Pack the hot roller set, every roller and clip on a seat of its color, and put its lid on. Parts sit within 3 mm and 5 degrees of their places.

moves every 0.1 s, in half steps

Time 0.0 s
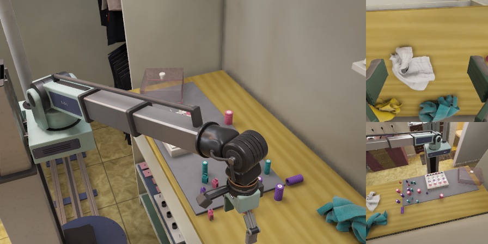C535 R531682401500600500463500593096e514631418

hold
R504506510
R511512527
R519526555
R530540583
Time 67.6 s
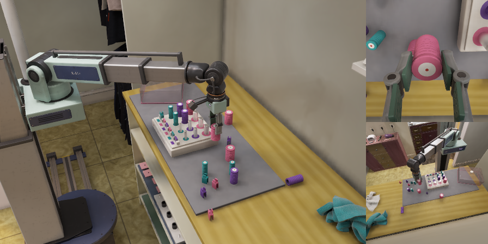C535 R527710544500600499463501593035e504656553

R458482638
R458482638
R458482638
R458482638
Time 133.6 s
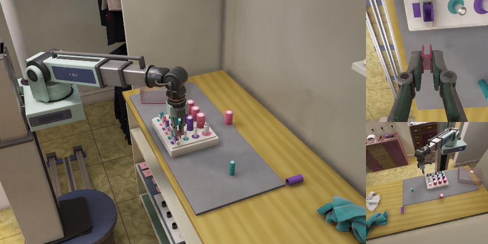C535 R491715546500600499594500534012e470662555

R454474638502494500500
R458490632502494500500
R462508618
R472530585502496500500
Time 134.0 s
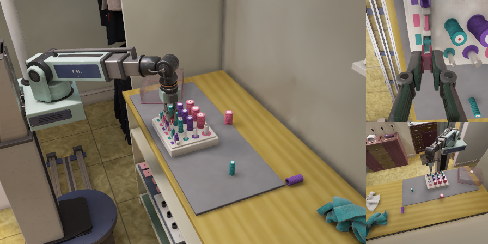C535 R485713565501600499593500537012e461660574

R484542549
R493536520
hold
hold
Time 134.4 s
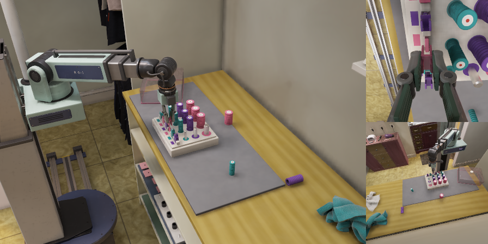C535 R482719571500600500593500538012e458664579

hold
hold
R500512500
R500524500
R500538500
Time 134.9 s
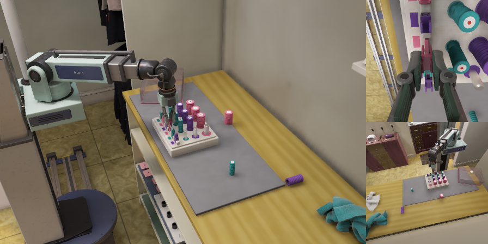C535 R482721571500600500593500538012e458666579

R500542500
R500544500
R500538500
R500528500
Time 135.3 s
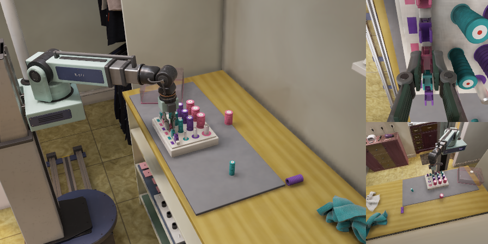C535 R482728571500600500593500538012e458671579

hold
hold
hold
R500502500500500502510
R500502500500500502508
